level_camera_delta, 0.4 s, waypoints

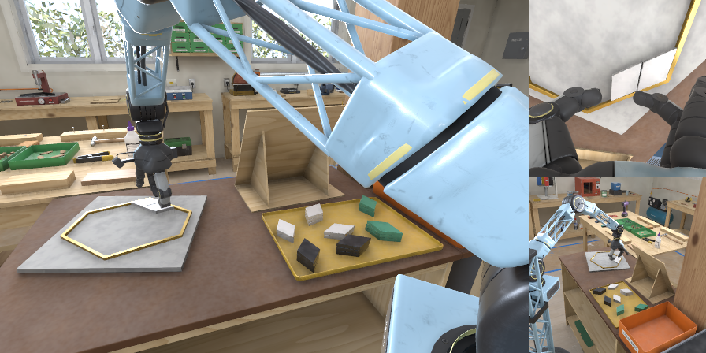R -308 395 749, -2 100 2, -55 -3 83, 46, tips 0 -36 158, 30 121 160, 0 33 161, -30 122 159. Base. Camera 1329, 0 39 92, 100 -1 0

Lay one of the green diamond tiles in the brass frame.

R625492428500463498501t500500500i500505496m500500500r500502499 B500500500
